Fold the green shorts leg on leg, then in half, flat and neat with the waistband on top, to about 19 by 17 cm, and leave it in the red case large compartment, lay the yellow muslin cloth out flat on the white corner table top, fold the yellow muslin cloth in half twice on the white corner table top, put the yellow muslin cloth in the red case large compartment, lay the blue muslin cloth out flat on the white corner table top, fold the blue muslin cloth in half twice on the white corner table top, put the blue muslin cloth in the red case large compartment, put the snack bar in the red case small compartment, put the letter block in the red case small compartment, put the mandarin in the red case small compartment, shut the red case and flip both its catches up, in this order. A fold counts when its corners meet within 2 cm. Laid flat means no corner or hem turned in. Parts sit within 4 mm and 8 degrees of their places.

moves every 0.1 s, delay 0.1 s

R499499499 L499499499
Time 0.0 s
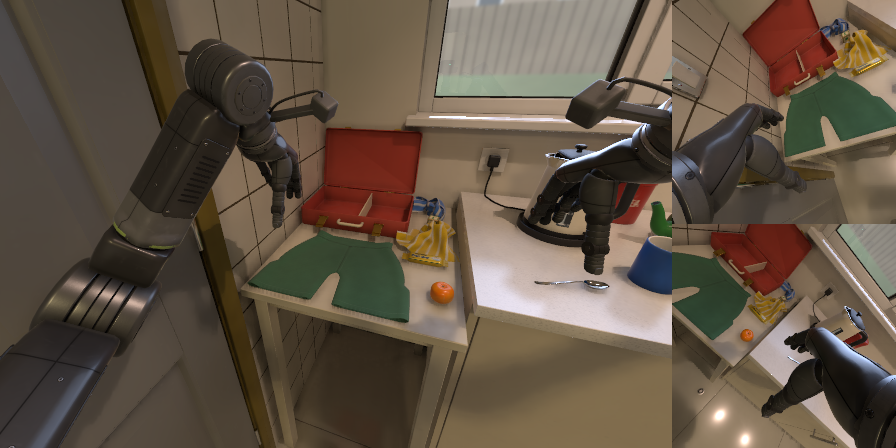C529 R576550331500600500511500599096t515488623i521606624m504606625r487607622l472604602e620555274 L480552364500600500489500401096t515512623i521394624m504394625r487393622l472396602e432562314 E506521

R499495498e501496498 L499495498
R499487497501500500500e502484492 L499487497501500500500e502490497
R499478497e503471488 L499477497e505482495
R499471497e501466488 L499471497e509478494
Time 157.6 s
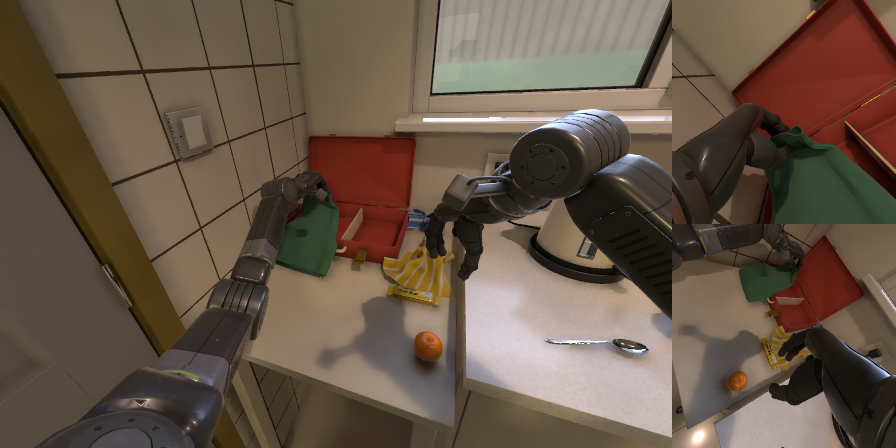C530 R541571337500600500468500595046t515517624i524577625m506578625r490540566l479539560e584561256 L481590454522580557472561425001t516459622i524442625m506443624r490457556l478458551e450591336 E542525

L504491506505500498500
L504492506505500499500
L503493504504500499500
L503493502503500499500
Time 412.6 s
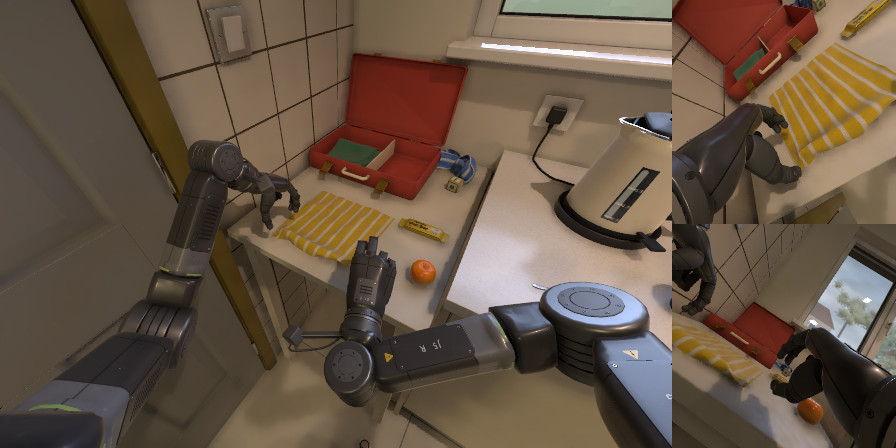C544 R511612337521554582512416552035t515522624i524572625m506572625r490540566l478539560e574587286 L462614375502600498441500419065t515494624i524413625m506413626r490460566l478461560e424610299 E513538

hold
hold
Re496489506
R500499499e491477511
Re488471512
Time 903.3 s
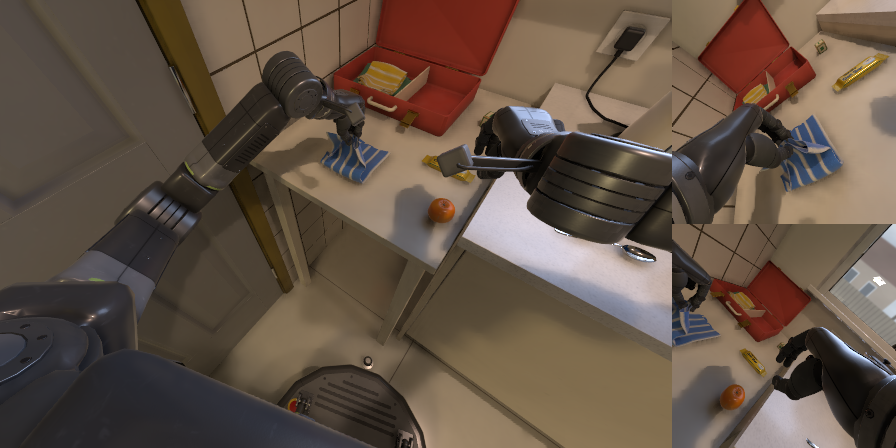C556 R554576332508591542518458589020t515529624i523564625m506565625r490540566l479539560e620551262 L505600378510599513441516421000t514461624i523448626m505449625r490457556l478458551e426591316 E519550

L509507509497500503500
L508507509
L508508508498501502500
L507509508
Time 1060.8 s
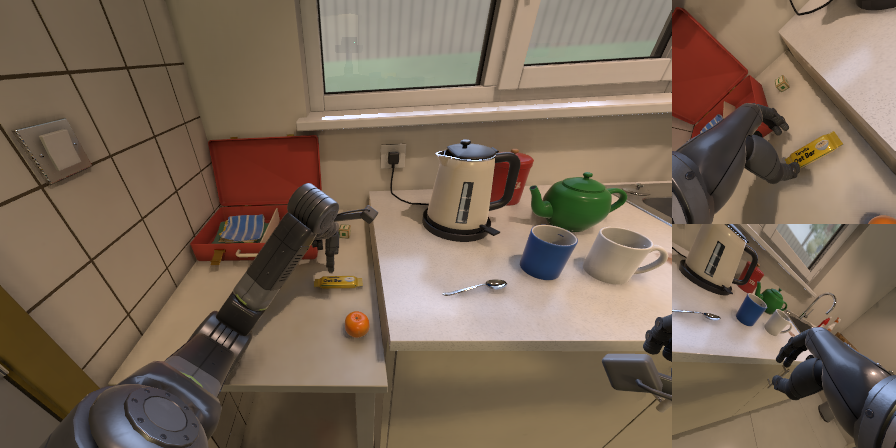C532 R594581297525591534554458573020t515529624i523564625m506565625r490540566l479539560e624557205 L496608383500600498496498400055t515488624i524419625m506418625r490460566l479461560e443609326 E543528

L502507496
hold
hold
hold
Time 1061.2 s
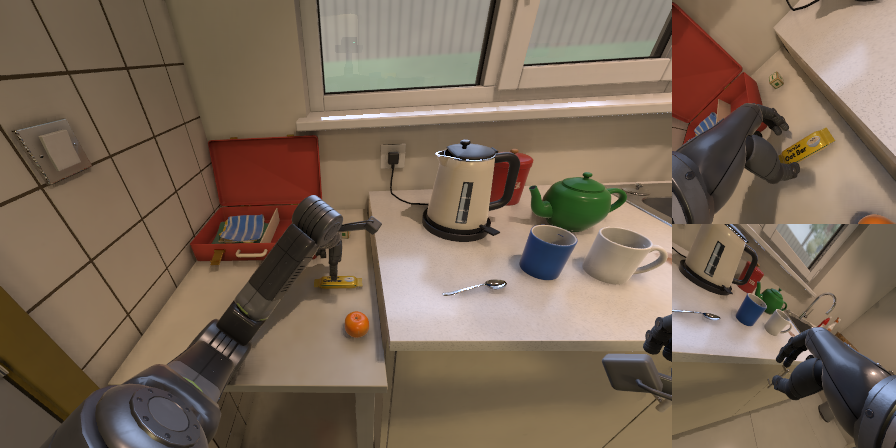C532 R594581297525591534554458573020t515529624i523564625m506565625r490540566l479539560e624557205 L497611382500600498496498400055t515488624i524419625m506418625r490460566l479461560e443611325 E543528

hold
Le489491504
L500499499e477479509
Le471471512
Le472468511
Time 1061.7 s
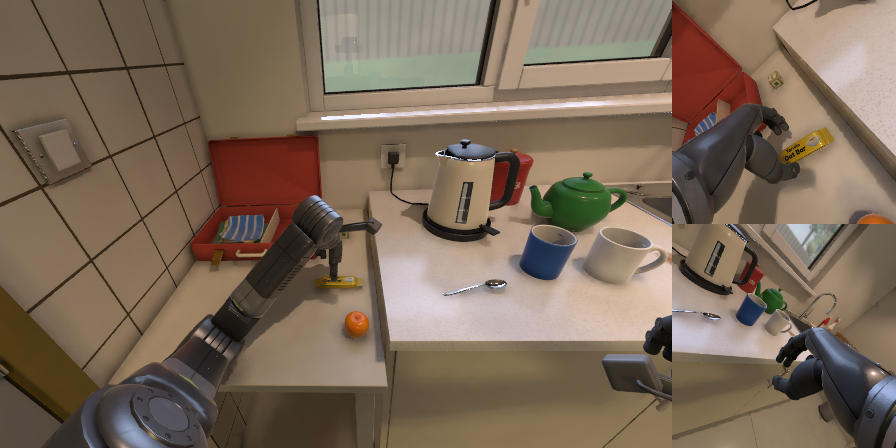C532 R594581297525591534554458573020t515529624i523564625m506565625r490540566l479539560e624557205 L496611382500600498496498400055t515488624i524419625m506418625r490460566l479461560e436604328 E543528

Le474467510
Le476466509
Le479466508
Le482466507
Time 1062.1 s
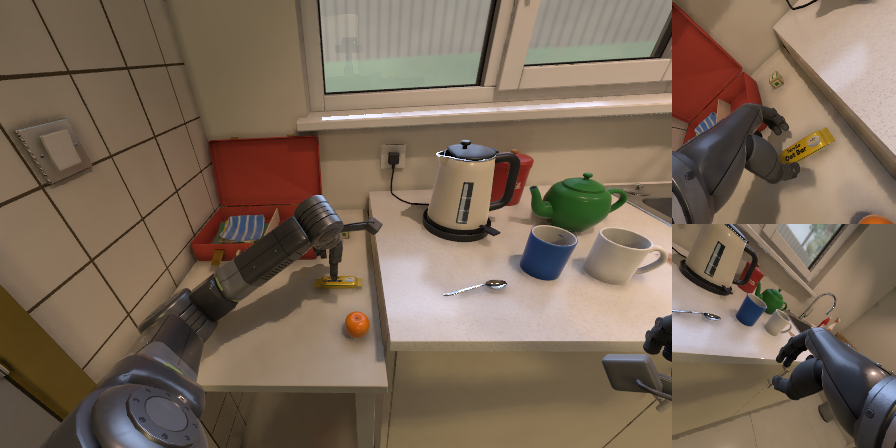C532 R594581297525591534554458573020t515529624i523564625m506565625r490540566l479539560e625557205 L497611382500600498496498400055t515488624i524419625m506418625r490460566l479461560e426590332 E543528

Le489475505
hold
hold
L500499499
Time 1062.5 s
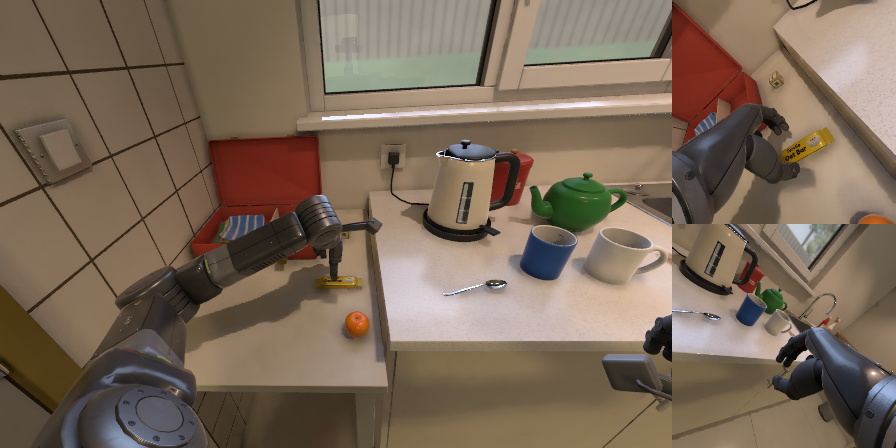C532 R594581297525591534554458573020t515529624i523564625m506565625r490540566l479539560e625557205 L497611382500600498496498400055t515488624i524419625m506418625r490460566l479461560e424584333 E543528

hold
hold
L500500498t500498500i500501500
L501503498501500500500t501493500i500503500m500503500r500500499l500500499
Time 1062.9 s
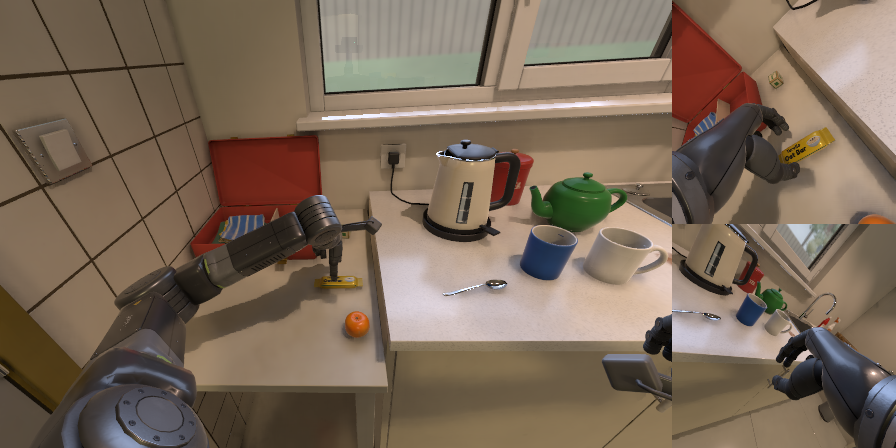C532 R594581297525591534554458573020t515529624i523564625m506565625r490540566l479539560e625557205 L497612382500600498496498400054t515488624i524419625m506418625r490460566l479461560e423584333 E543528

L502506497t500498500i500502500m500502500r500500501l500501500
L502508497501499500500t500497500i500502500r499500500l500500499
L502510497501499500500t500502500i500500501r500500501l500500501
L502510498502500500500
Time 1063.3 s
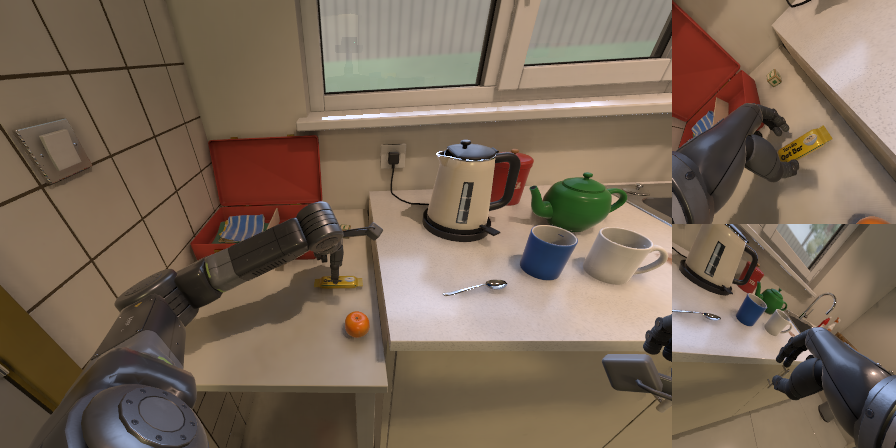C532 R594581297525591534554458573020t515529624i523564625m506565625r490540566l479539560e625557205 L497616381500600500497500400049t515485624i524421626m506420625r490460566l479461560e423586332 E543528

L501510498
L501510498i500500499
L501510498
L500509499
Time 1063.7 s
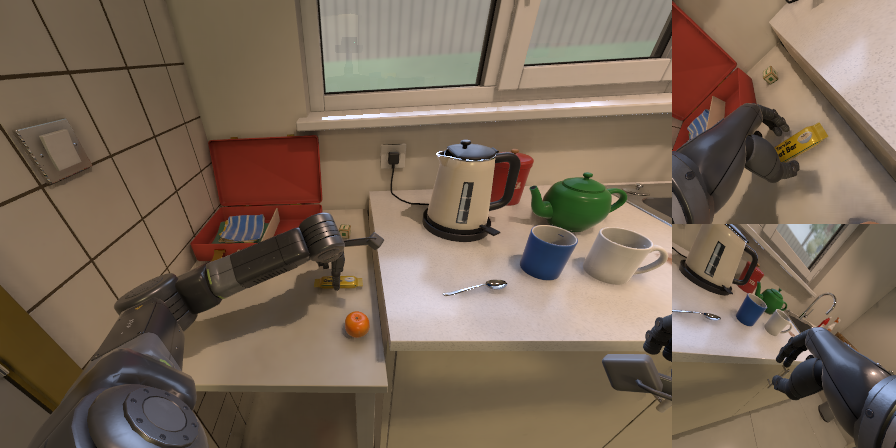C532 R594581297525591534554458573020t515529624i523564625m506565625r490540566l479539560e625557205 L498620381500600501496501400050t515486624i524421625m506420625r490460567l479461560e423587331 E543528

L500507499
L500505499
hold
hold
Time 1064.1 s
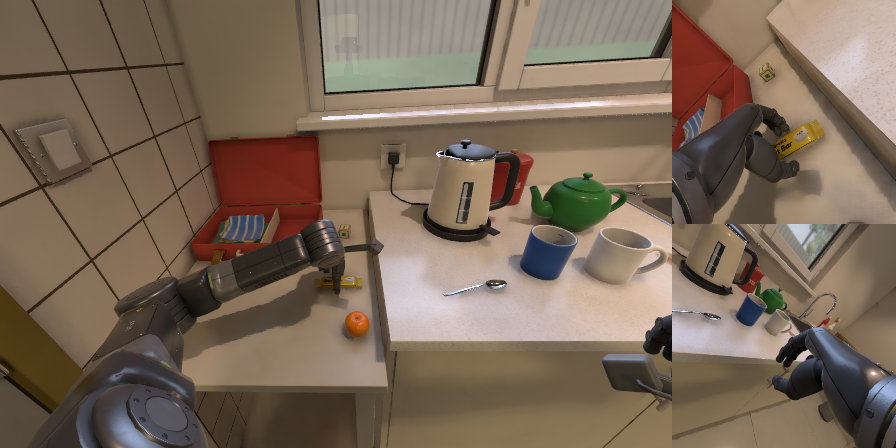C532 R594581297525591534554458573020t515529624i523564625m506565625r490540566l479539560e625557205 L498623381500600501496501400050t515486624i524421625m506420625r490460567l479461560e422588330 E543528

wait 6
Lt500495500i500505500m500505500
hold
Lt500495500i500505500m500505500
Lt500496500i500504500m500505500
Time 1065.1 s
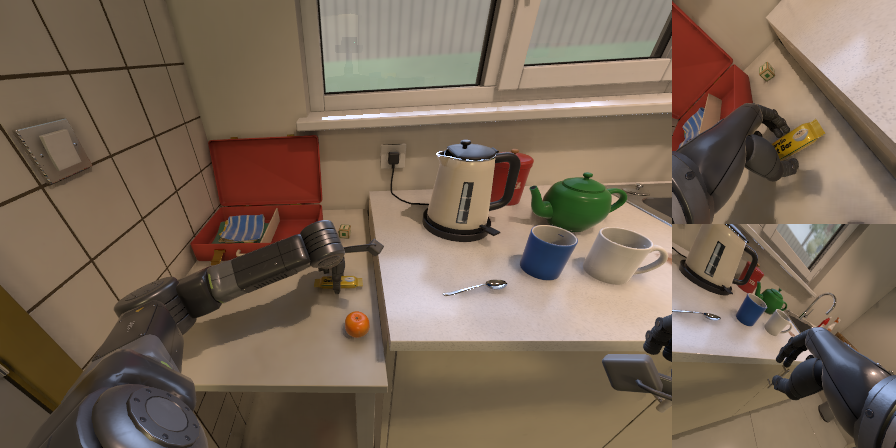C532 R594581297525591534554458573020t515529624i523564625m506565625r490540566l479539560e625557205 L498623381500600501496501400041t515481624i524426625m506425625r490460567l479461560e422588330 E543528

Lt500497500i500504500m500505500
Lt500497500i500504500m500505500
Lt500497500i500504500m500505500
Lt500496500i500504500m500505500
